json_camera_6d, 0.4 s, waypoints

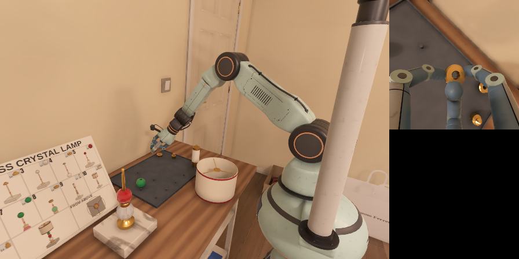R -210 109 1113, -63 68 36, 25 -26 93, 29, tips 0 -23 136, 20 14 149, 18 -10 95. Base. Camera 612, 7 -93 -35
{"arm": {"position": [-0.210, 0.109, 1.113], "rotation": [-0.733, -0.681, 0.001, 0.246, -0.262, 0.933], "gripper": 0.029, "thumb": [0.000, -0.023, 0.136], "index": [0.020, 0.014, 0.149], "middle": [0.018, -0.010, 0.095]}, "base": [0.000, 0.000, 0.000]}

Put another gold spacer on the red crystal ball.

{"arm": {"position": [-0.192, 0.090, 0.952], "rotation": [-0.790, -0.603, -0.113, 0.059, -0.258, 0.964], "gripper": 0.015, "thumb": [0.000, -0.019, 0.135], "index": [0.013, 0.006, 0.146], "middle": [0.018, -0.010, 0.095]}, "base": [0.000, 0.000, 0.000]}
